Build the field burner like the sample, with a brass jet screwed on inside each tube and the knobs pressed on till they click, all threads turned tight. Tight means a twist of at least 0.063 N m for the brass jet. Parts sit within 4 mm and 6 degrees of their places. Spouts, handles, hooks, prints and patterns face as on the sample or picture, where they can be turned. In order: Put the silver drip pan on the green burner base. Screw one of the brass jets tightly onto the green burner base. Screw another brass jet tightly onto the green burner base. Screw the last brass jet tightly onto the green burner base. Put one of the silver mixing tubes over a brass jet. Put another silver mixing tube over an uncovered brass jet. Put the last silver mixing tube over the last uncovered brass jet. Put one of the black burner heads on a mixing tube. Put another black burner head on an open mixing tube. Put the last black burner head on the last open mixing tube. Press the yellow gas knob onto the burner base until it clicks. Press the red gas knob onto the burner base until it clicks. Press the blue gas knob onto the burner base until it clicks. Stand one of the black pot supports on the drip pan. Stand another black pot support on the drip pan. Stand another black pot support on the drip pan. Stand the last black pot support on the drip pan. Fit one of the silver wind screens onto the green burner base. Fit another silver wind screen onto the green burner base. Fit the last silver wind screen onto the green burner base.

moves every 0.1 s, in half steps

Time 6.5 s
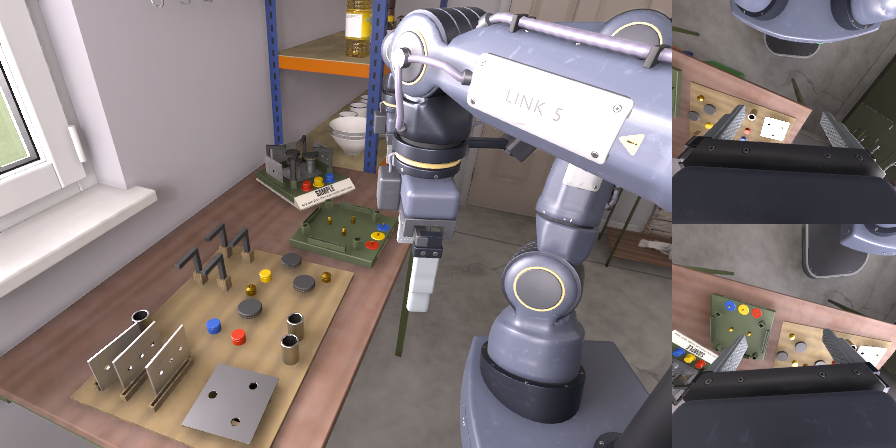C533 R529587431500600500496500400110e598523394 L523574339500600500497500400110e564521273

R502498498 L502498498
B501497499
B504490495
B507480490
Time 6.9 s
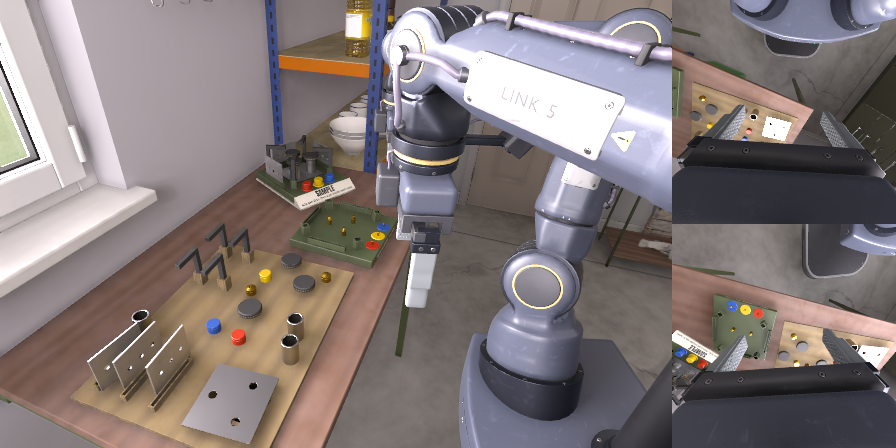C533 R530587433500600500495500400110e598523396 L522573342500600500496500400110e564521275

B511469486
B514459482
B517453478
B519447474
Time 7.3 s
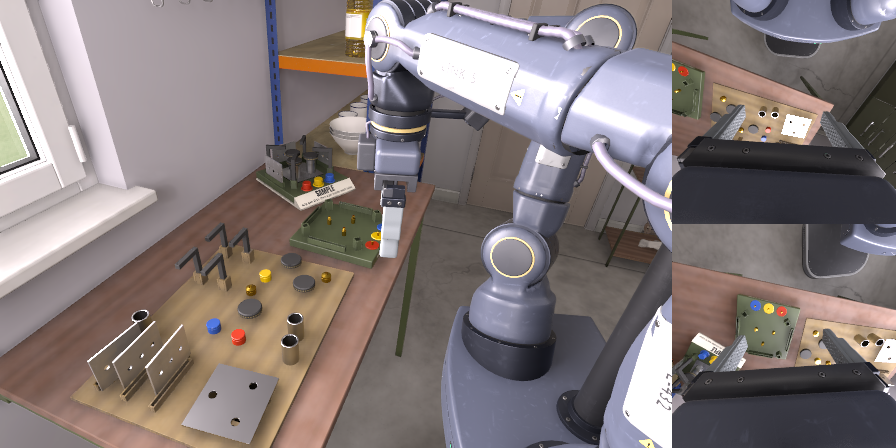C533 R531587456500600500489500401110e597523412 L518574365500600500490500401110e556521293

B520441472
B521437471
B522436470
B522435469
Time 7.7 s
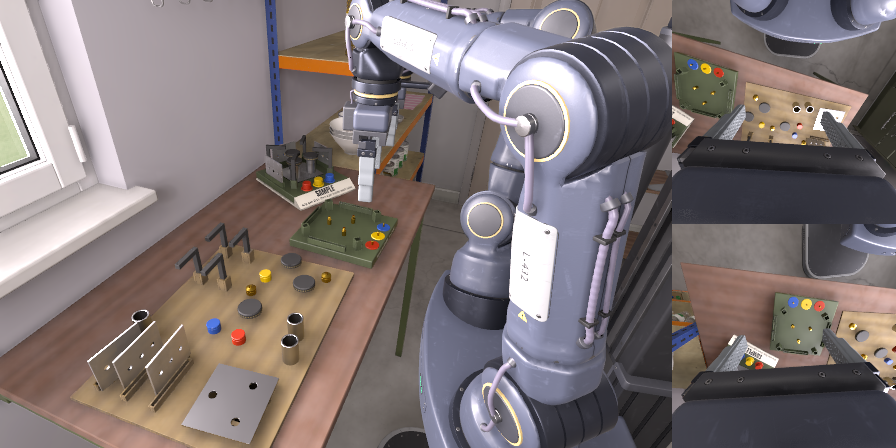C533 R535587489500600500481500402110e597523438 L514574399500600500481500402110e546521324

B521437471
B521440472
B519446475
B517452478
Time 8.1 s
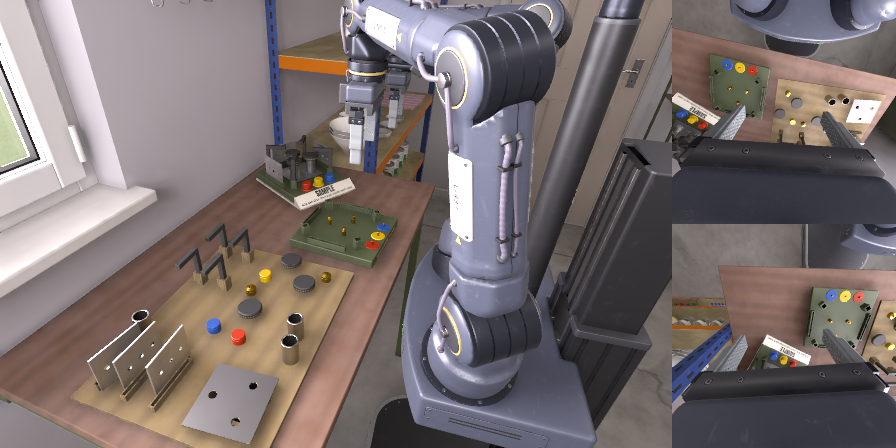C533 R541587519500600500473500404110e600523464 L513574431500600500473500404110e539521354

B514459481
B511469485
L502500494 B508479490
B504490495
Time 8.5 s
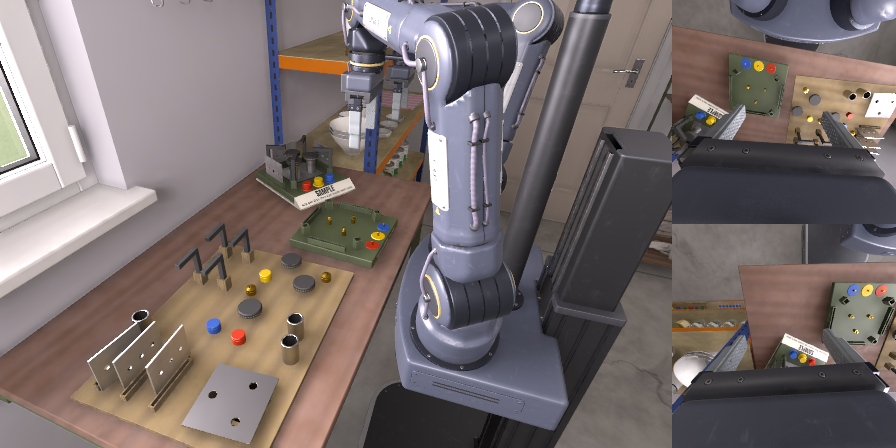C533 R546587533500600500469500405110e602523478 L514574447500600499470500405110e537521371

hold
hold
hold
hold
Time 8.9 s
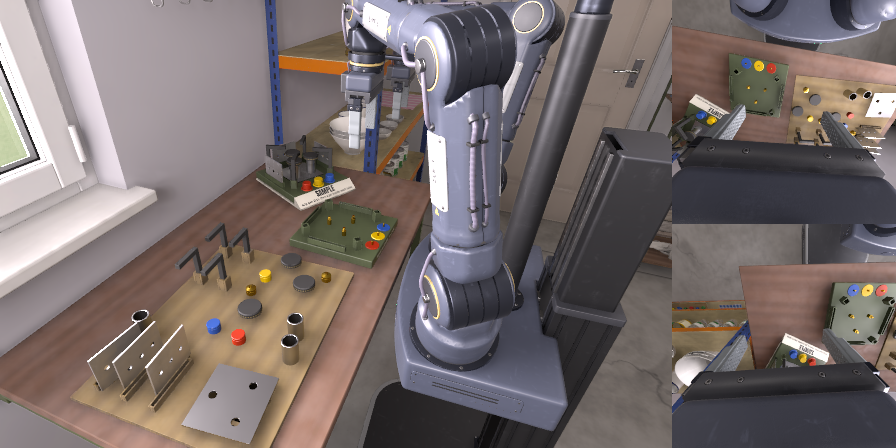C533 R546587533500600500469500405110e602523479 L514574446500600500470500405110e537521372

hold
hold
hold
R500484496500498500500 L500486496500504500500
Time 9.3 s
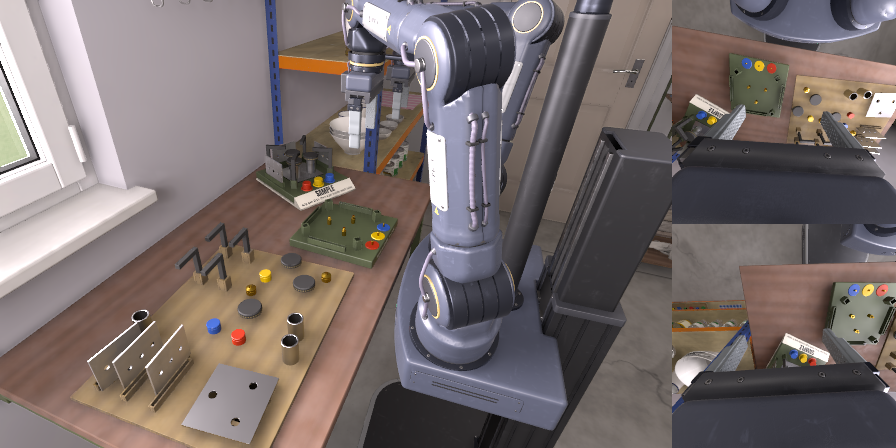C533 R546587533500600500469500405110e602523479 L514573447500600500469500405110e537521372

R498472490 L498476492500508500500
R491478472500494500500 L491482482500516500500
R484492451500492500500 L485498469502522500500
R473510425500490502500 L474516453502528500500
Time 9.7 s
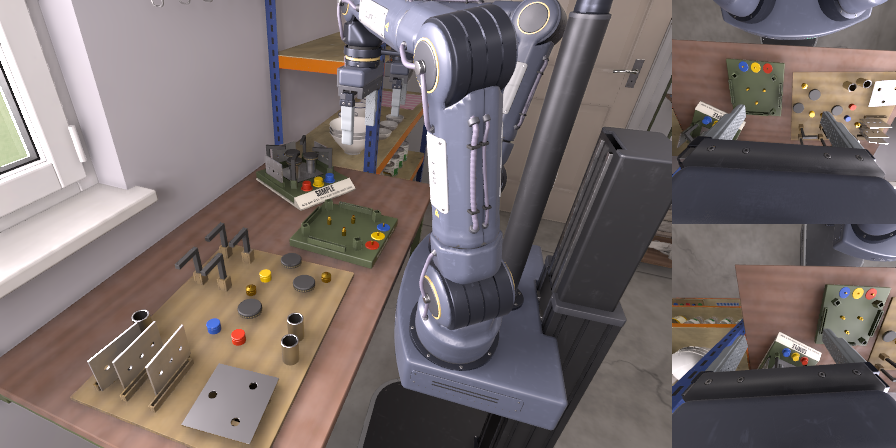C533 R543584526500600500473500404110e604523478 L512571442501600500457500410110e536521369

R466522407500488502500 L465530443500534500500
R461530398500486500500 L461536438500536500500
R459530396500486500460 L459540436502536500500
R461530396500486502460 L461540436502534502500
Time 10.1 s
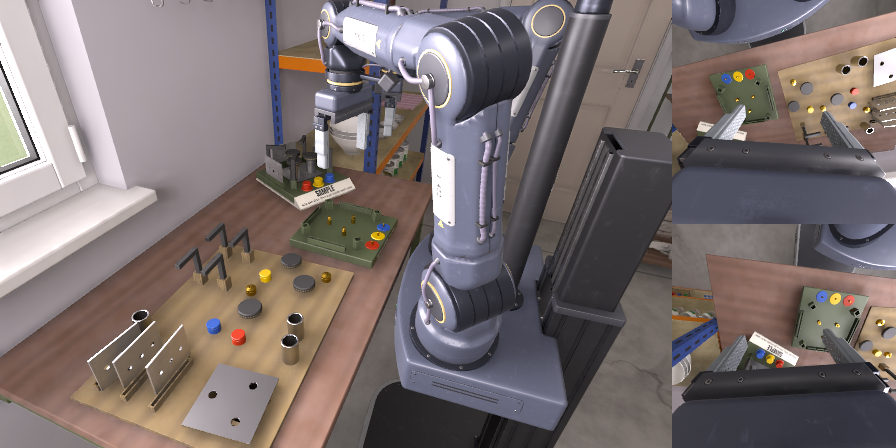C533 R535590505500600500483500401110e607524476 L503580429501600501435501424110e536521359

R461528398500486502460 L461540436500536502460
R461528400498488502460 L461538436500536500460
R461530400498488500460 L461538438500534500460
R459530398498486502460 L461538438500536500500
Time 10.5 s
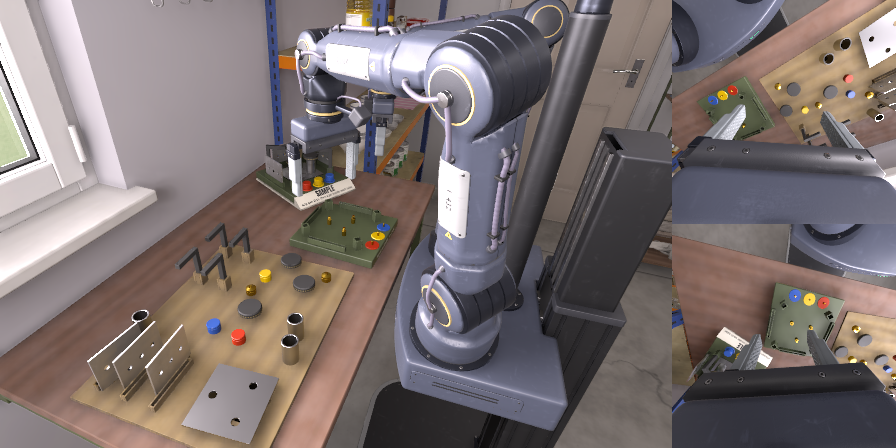C533 R527597483499600500493500400058e605524481 L495588416501600501418501443107e537522351

R459530398498486502468 L461540438500536502500
R461530400498486502500 L461540438500536502460
R461530400500486500500 L459540436500536500460
R459530398500486500500 L459538436500536500463
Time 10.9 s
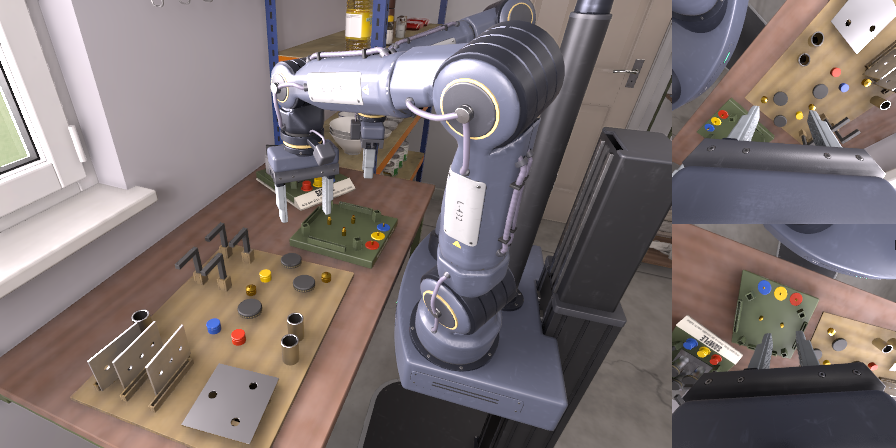C533 R518603462499600500503500400034e591524490 L486597403501600502406502467070e538523346

R459530398498486502500 L459540436500536500500
R461528400498488502500 L461538438502536500500
R461528400498488502500 L463538438502536502500
R459530398498486502500e374526492 L461538438500536502500
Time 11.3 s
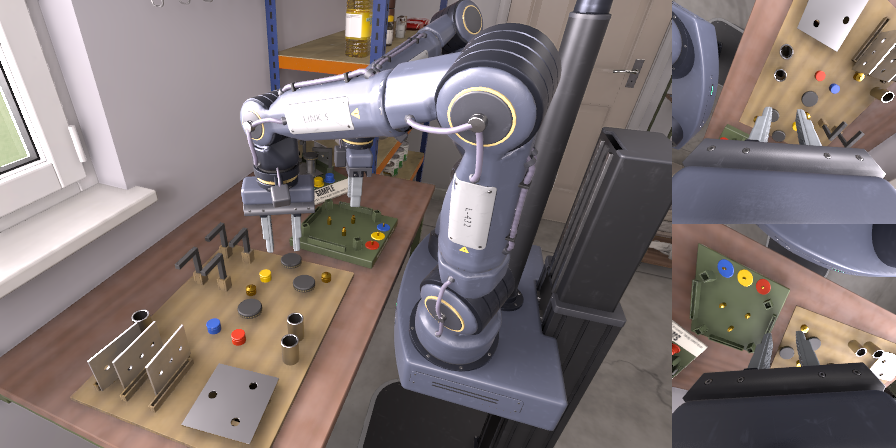C533 R510610440498600499513500401034e566527495 L478606389501600503400502493034e538523344

R461530400498486502500 L463540438500536500500
R462530402500486502500 L461540440500536500500
R461528400500486502500 L463538438500536502500
R461530398498486502500 L461538438500536502500
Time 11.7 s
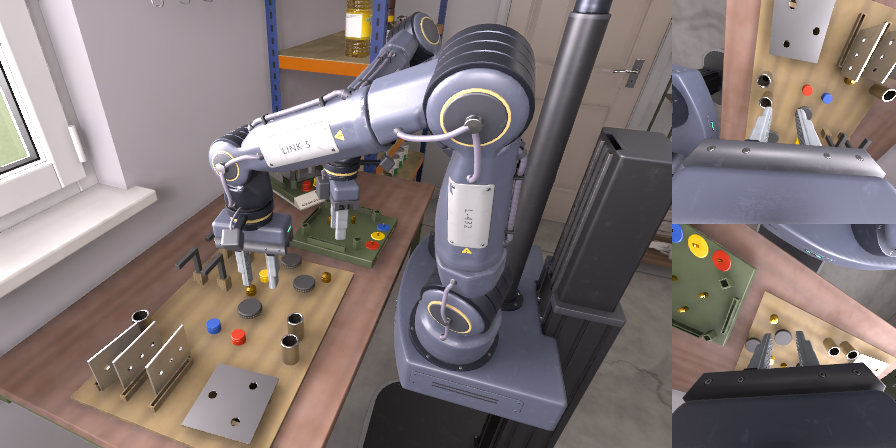C533 R502616418498600499523500403034e542534486 L469614376502600502402502519034e534524345

R461530400498488502500 L461538438500536500500
R460530402500488502500e425542425 L461540440500536500500
R460528402500486502500e431546423 L461538438500536502500
R462528402498486502500 L463538440502536502500
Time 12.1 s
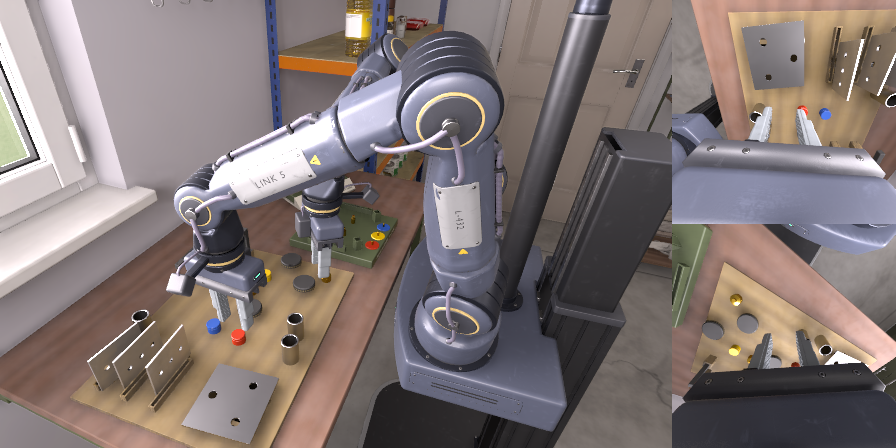C533 R493623397497600499532500405034e526542469 L461623362503600503410501544034e527525347

R462528402498486502500 L463538440500536500500
R462530402498486502500 L461540438500536500500
R460528402498486502500 L461538440500536502500
R460528402498488502500 L463538440500536502500
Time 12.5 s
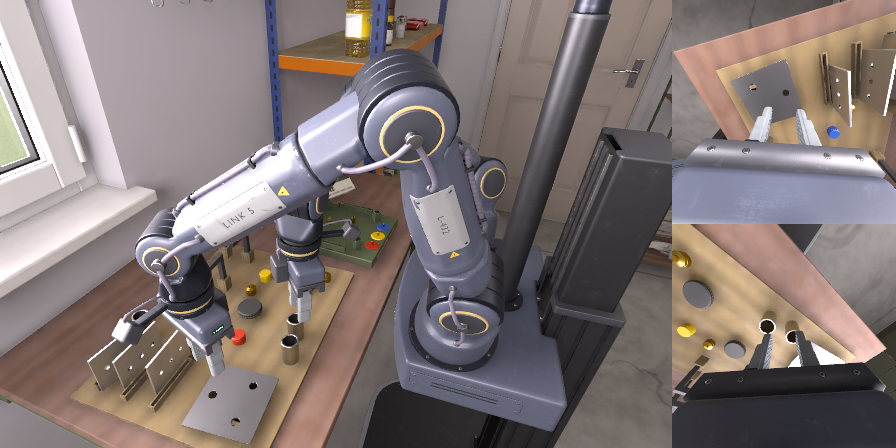C533 R485630375497600498542500409034e517552449 L452632349503600502425501566034e517529347

R464530406500488502500 L463538442500536502500e450528498
R468538419500486502500 L466538445500534500500
R473546437498486502500 L470538453500532500500
R482546463498490502500 L481536469500526502500
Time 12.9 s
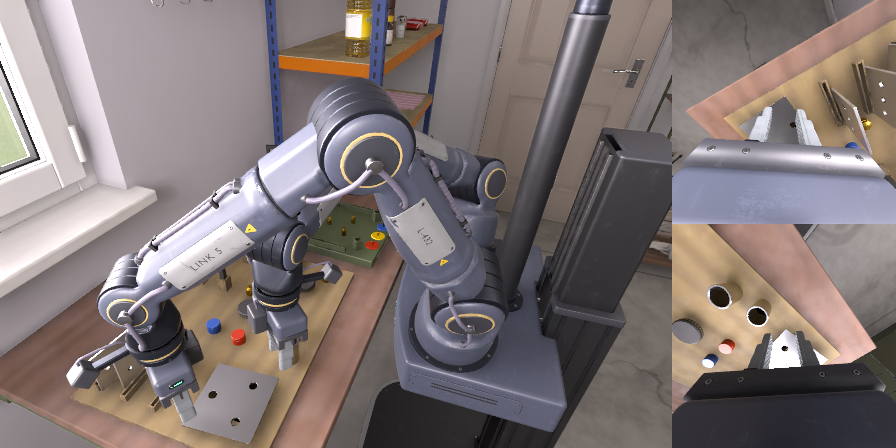C533 R479639359497600498550500413034e515566431 L445641337504600502443501582034e507535346

R493542486498494502500e489532484 L491532486500520502500
R502530498e488522499 L500522496
R502518502e494512500 L502512502500504500500
L502504502
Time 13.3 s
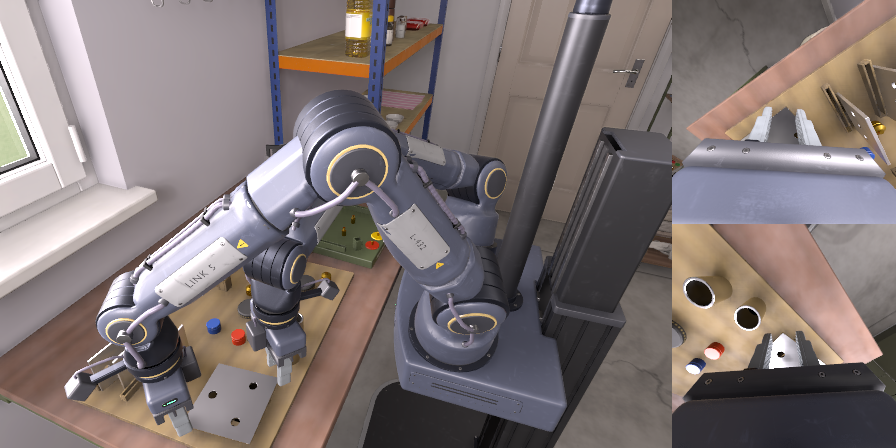C533 R478645358496600498551500414034e513570429 L444645337504600502449500586034e504538345

R502500500
hold
L502498502
hold
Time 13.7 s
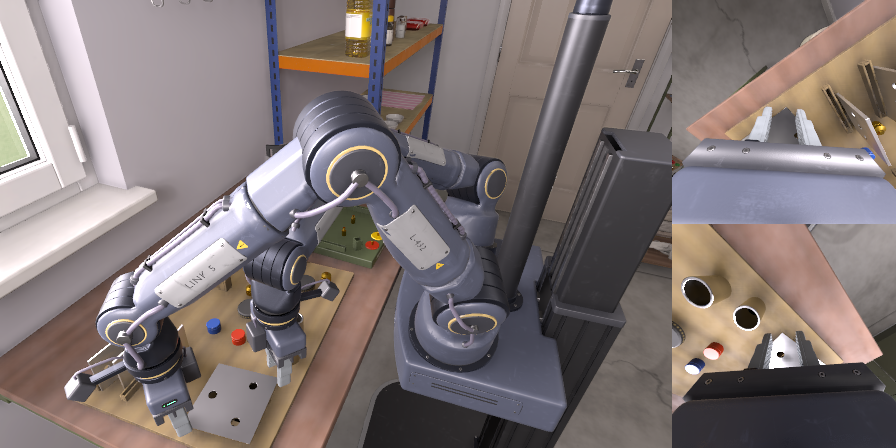C533 R478645358496600498551500414034e514570429 L444645336504600502449500586034e504538345

hold
hold
hold
R504498504 L504496502
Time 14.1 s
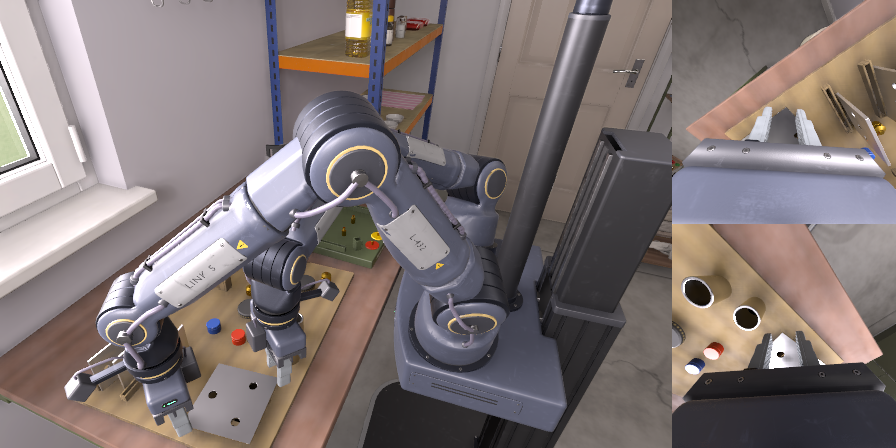C533 R478645358496600498551500414034e513570429 L444645337504600502449500586034e504538345

R504496504 L506496502
hold
hold
hold
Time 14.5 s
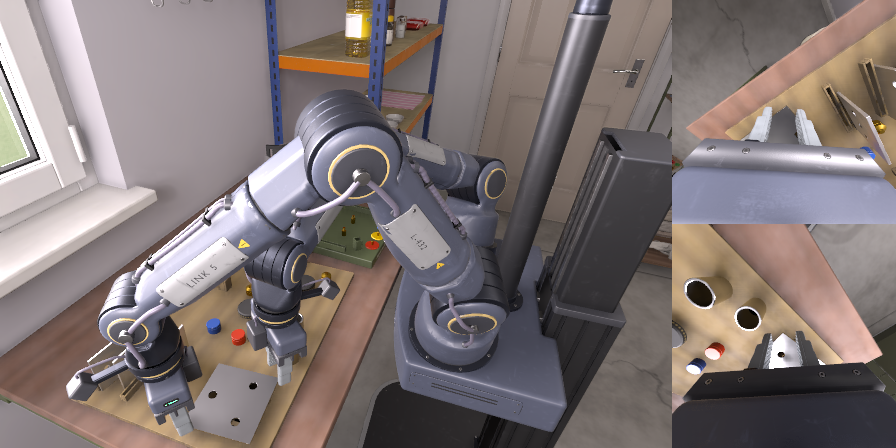C533 R478645358496600498551500414034e514570429 L445645337504600502449500586034e504538345

R502510502 L498508502
R500520502 L494516504
R498524502 L496522504
R500520502 L500520502
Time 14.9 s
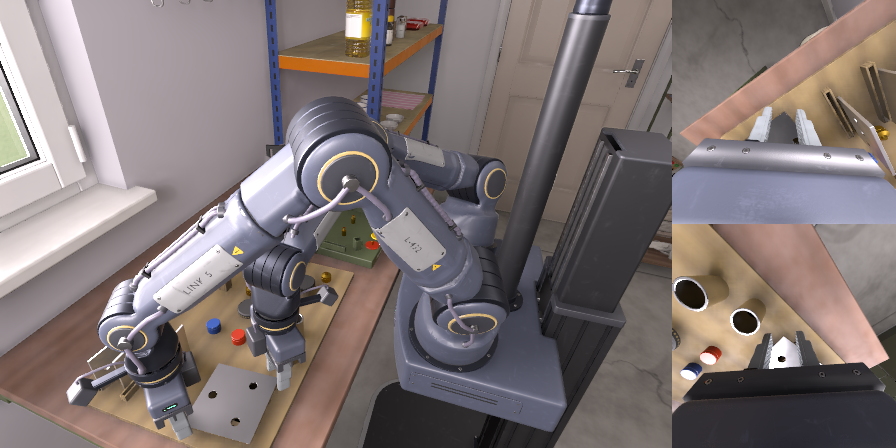C533 R478649358496600498551500414034e513572429 L444649337504600502449500586034e502540345

R502514500 L504512502
R500506500 L506506504
R496500498 L510502506
R492500496 L512500507
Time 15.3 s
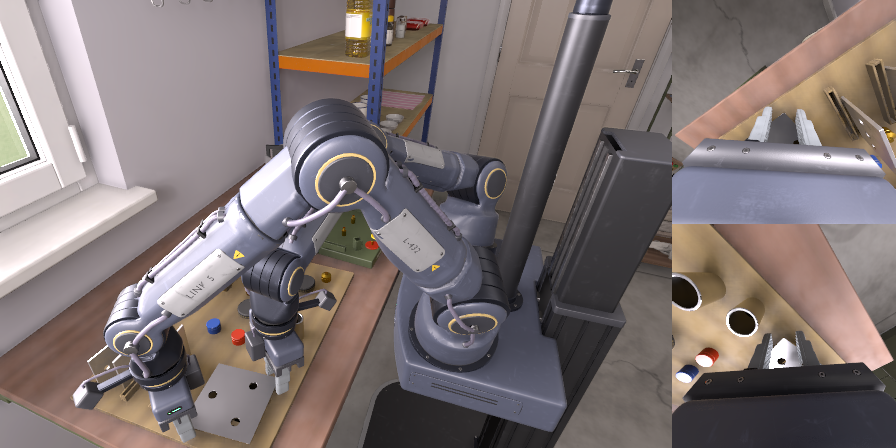C533 R477650357496600498551500414034e513573428 L445651338504600502449500586034e501540345

R492498494 L512498507
R492498494500500500497 L514498507500500500496
R490498492500500502504 L516498509
R488498493 L519498511502500498493
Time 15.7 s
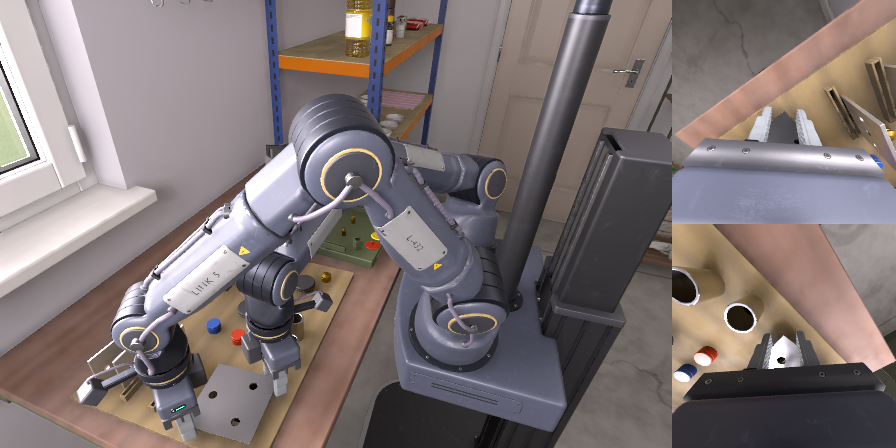C533 R477651357499600500551501414033e513575426 L445650337501600501449500586033e502539345

hold
R486496495494500506506
hold
hold
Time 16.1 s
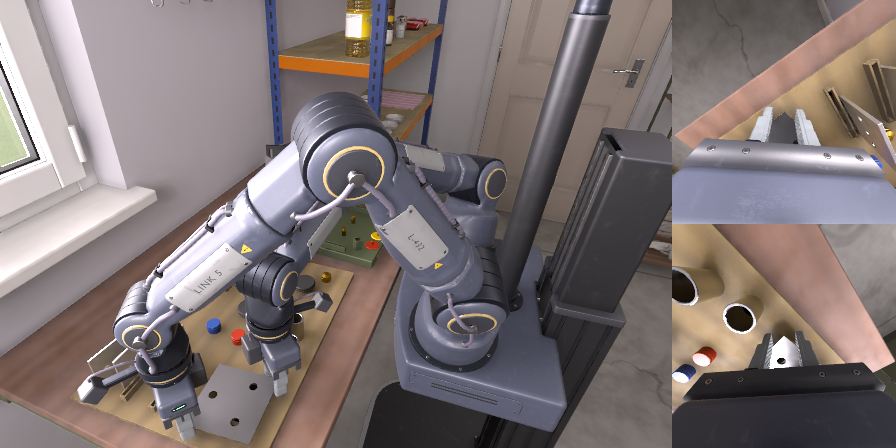C533 R477651357499600499552500414033e513575426 L445650337500600500448500586032e503539345

R486496495496502506500 L521504513506500492507
hold
hold
hold
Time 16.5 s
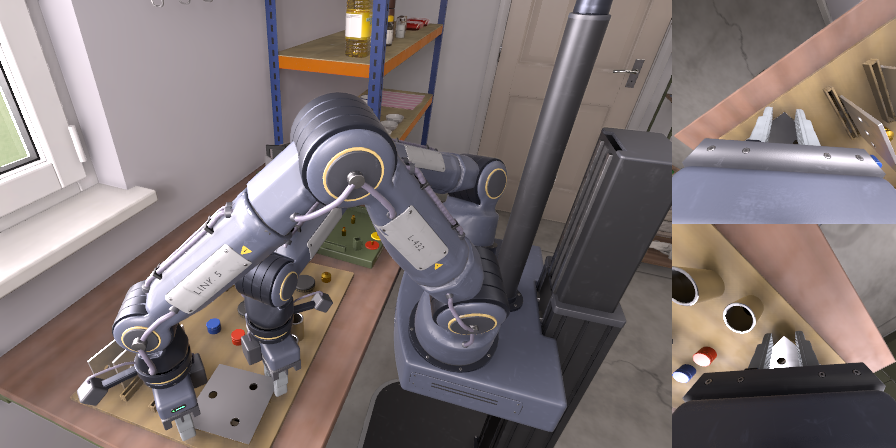C533 R477651357499600500551500414033e513575425 L445650337500600501448500586032e503539345

hold
hold
hold
R486494495 L521500513
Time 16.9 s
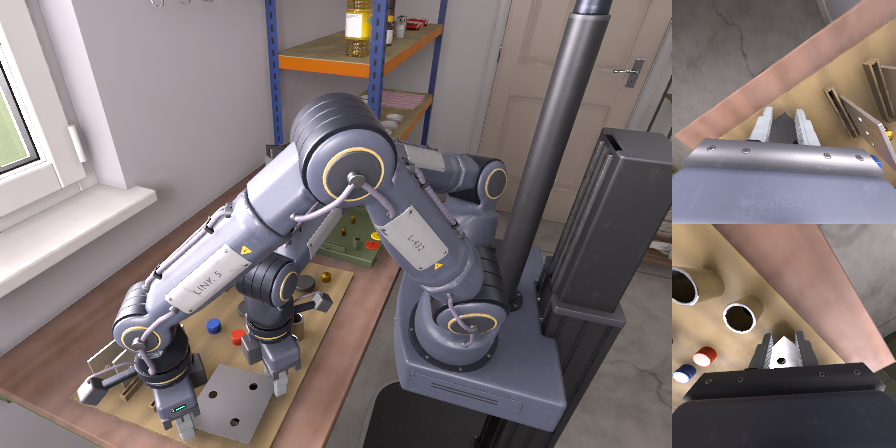C533 R477651357499600500551500414033e513575425 L445650337500600501448500586032e503539345

R486488495 L521496513
R488474495 L521482513
R488456497 L521464513
R490430502 L523440519504502492500
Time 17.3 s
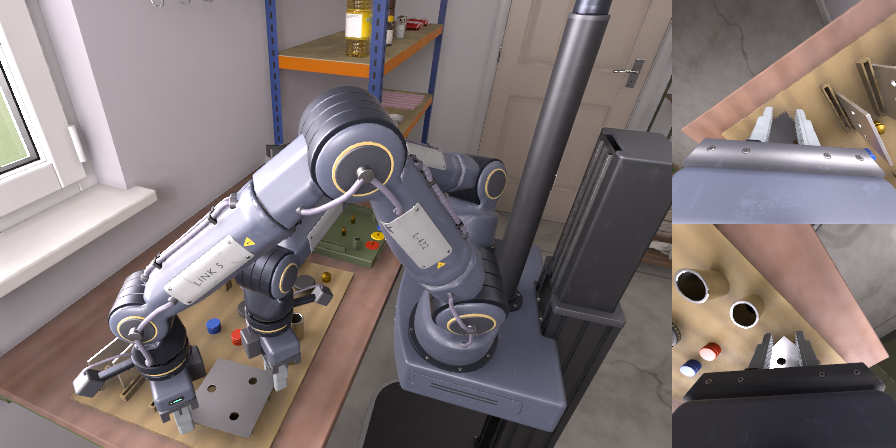C533 R477646357499600500551500414033e514574426 L445644338501600501448500586032e505537345

R493416512 L525426531
R502426534494504506500e502450548 L532436555504504494500
R511450558e497446574 L542460580504504494500
R516472579496504506500e498446590 L548482600504504492500
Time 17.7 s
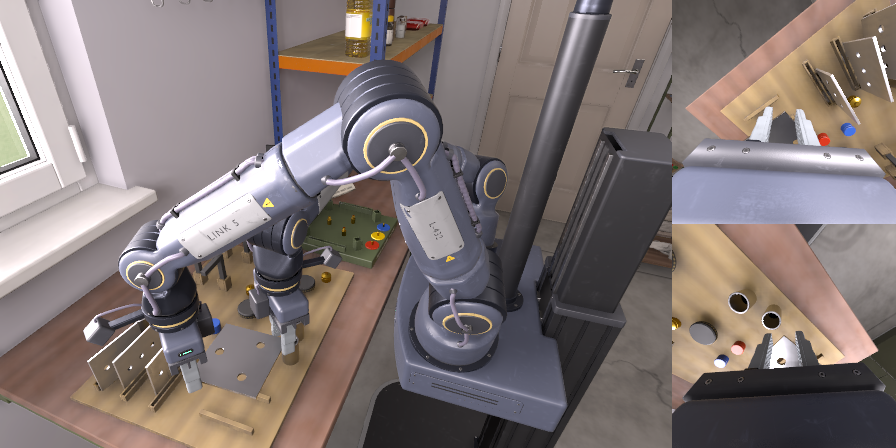C533 R480634367499600500550500413033e514563435 L448633348500600501450500587032e513531346

R520486587496504506500 L553496608504504492500
R524492593496504506500 L555502614504504492500
R524492595494504506500 L555502616504506492500
R524492593496504506500 L555500614
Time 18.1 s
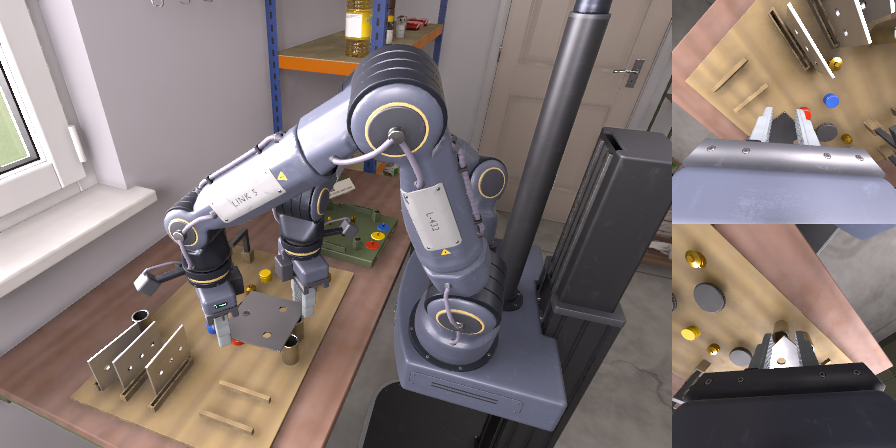C533 R488634388499600500548500412032e516553455 L455633370501600501452500588032e516529351

R524492593496504506500e528466589 L555502614504504492500
R522494591496504506500 L555502612504504492500e498496536
R522494593496504506500 L555502614504506494500e496496542
R524492591496504506500 L557500612
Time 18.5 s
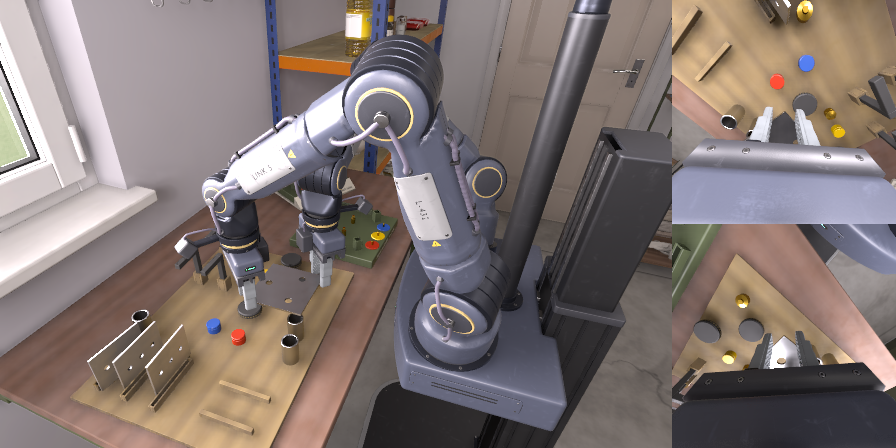C533 R495634408499600500546500411032e523546473 L462633391500600501454499589032e516528357

R524492593496504506500 L557500614502506492500
R524494593496504506500 L557500614
R522494593496504506500 L555500614
R522494591496504506500e569478567 L557500612504504494500
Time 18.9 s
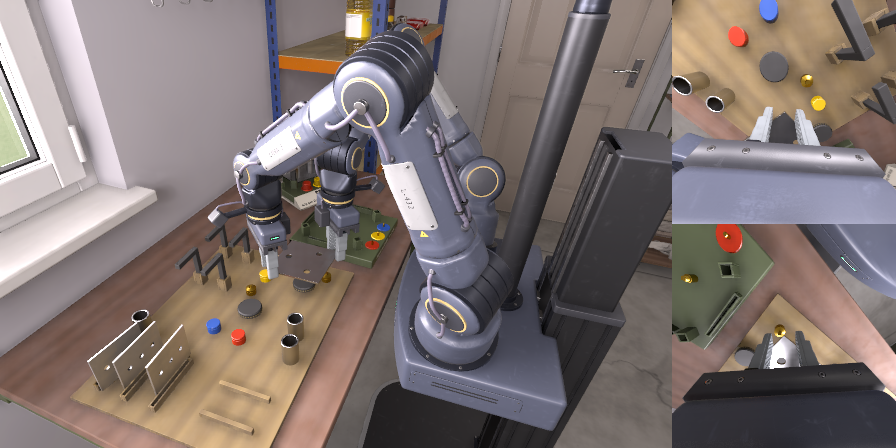C533 R503634429499600499544500410032e535539489 L469633412501600500456500590032e515528367

R522494589498504508500e573480561 L555500610504506494500
R522494591498504508500 L557500612
R522494591496504506500 L557500610502506494500
R522494589496504506500 L555500610
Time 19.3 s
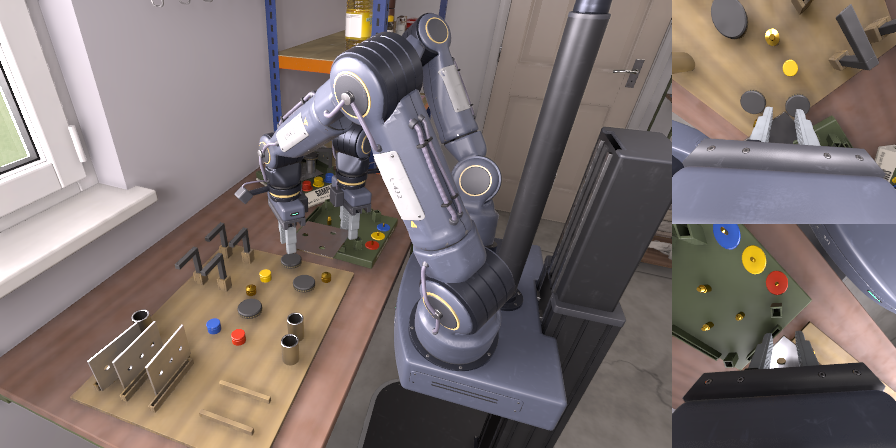C533 R510634450500600499541499409032e552535500 L476633434501600500458500591032e513530379

R522494591498504508500 L555500610504506492500
R522494591498504508500 L557500612504506492500e503520572
R522494591498504508500 L557498610
R520494587498504508500 L555498608502506494500
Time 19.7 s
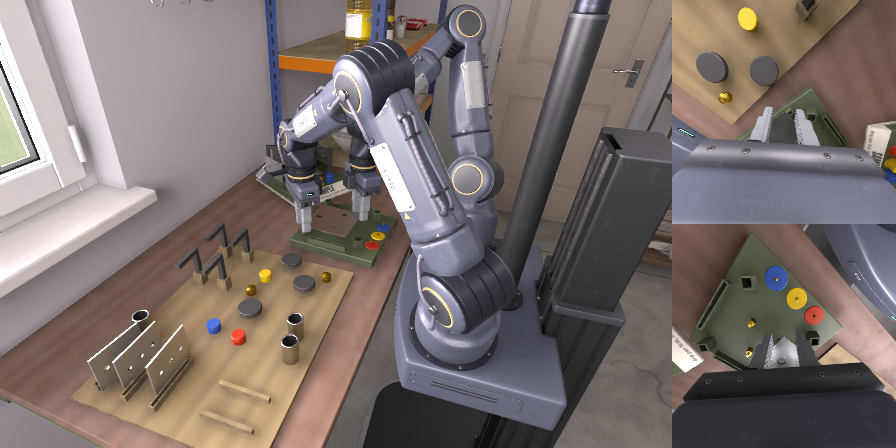C533 R517634470499600499539499408032e571531503 L483633455502600500460500592032e514534394

R518496583 L553500602
R513504565500502506500 L548510584504504494500
R506512546500502506500 L541518562
R495516518 L532520535
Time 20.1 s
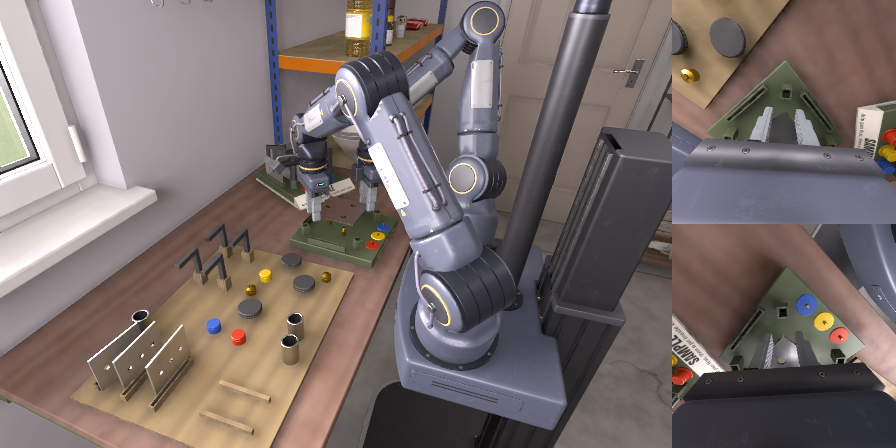C533 R522637484500600499537499407032e581529501 L488636470502600500462500593032e514539405

R488516503498502508500 L525520519504502494500
R486510495 L522512509
R484502493 L520506507
R484498493
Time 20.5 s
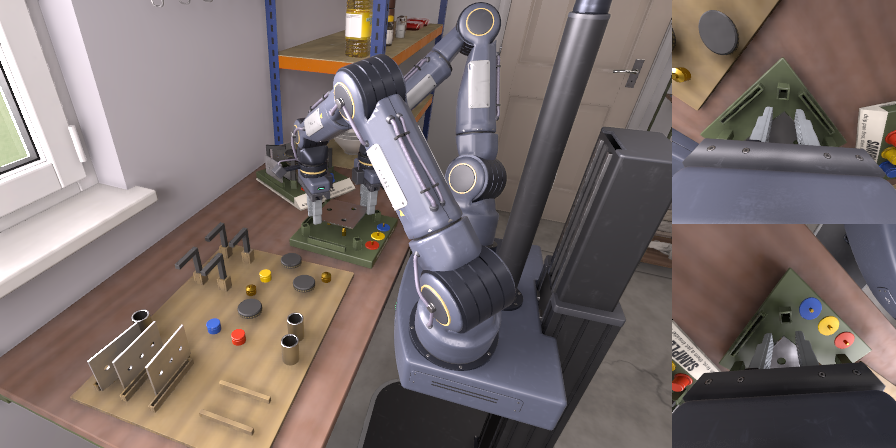C533 R523639485499600499537499407032e580529502 L488639470502600501462500593032e514541407

hold
hold
L522498507
hold
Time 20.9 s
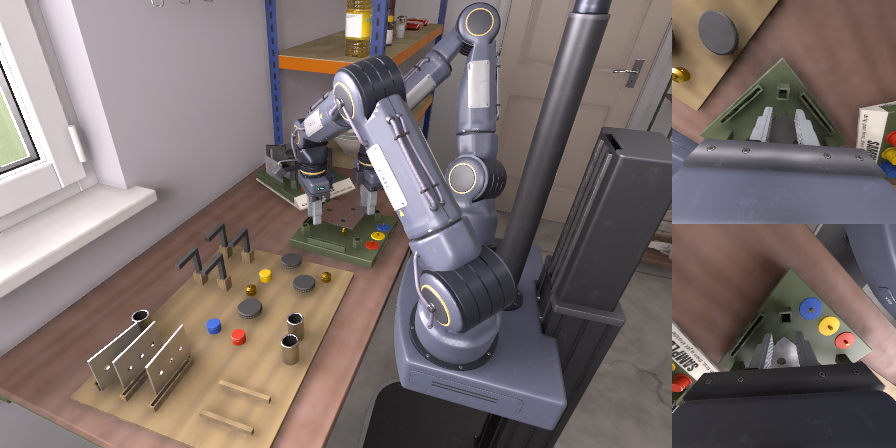C533 R523640485499600499537499407032e580529503 L488639470502600501463500593032e513541407

hold
R484496491 L522500505
R486500491 L522504503
R485504489 L522508503
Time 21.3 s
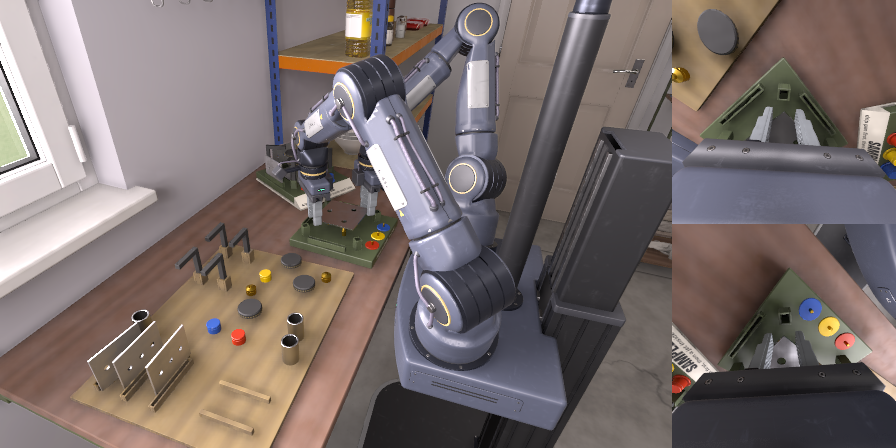C533 R523640484499600499537500407032e579530503 L488640470502600501462500593032e513541407

R483506489 L522512503
R484508491 L520514503
R484510491 L520514505
R484510493 L522514507
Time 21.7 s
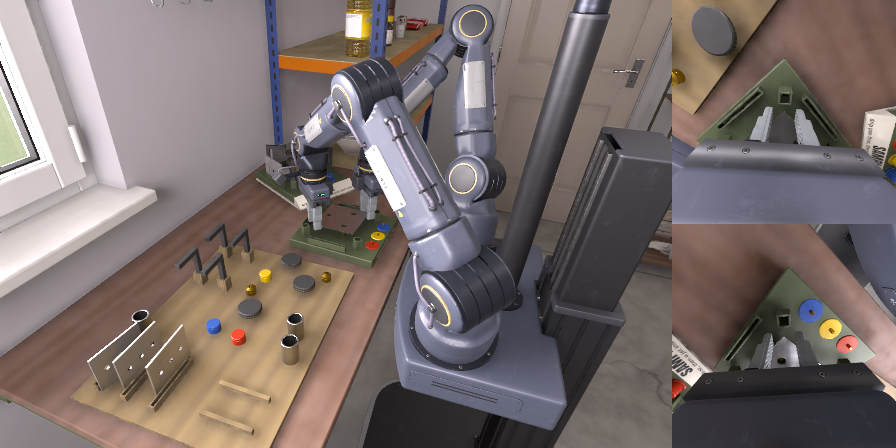C533 R523643484499600499537499407032e577531505 L488643469502600501462500593032e513542408

R486508493e489510517 L522512507
R484508493e489510515 L520512507
R484508493 L520510505
R484506491 L520510505
